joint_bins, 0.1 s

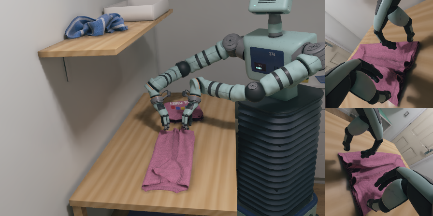R joints 53 52 -39 76 116 -77 -31, 570 -241 47, 0 0 -100, 33 95 0, 31, tips 12 18 104, 18 61 106, 4 61 105. L joints 77 -11 -64 58 61 -121 138, 488 -162 46, 0 0 -100, -93 -37 0, 31, tips 13 -18 104, 18 -61 105, 4 -61 105. Torso joints 217. Base. Camera 1430 934 739, -54 -75 -38, -79 61 -8

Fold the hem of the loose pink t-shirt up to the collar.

127 127 128 127 127 129 127 98 128 128 128 128 128 128 128 128 128 129 128 124 126 129 132 128 97 128 128 128 128 128 128 128 128 128 128 128 128 128
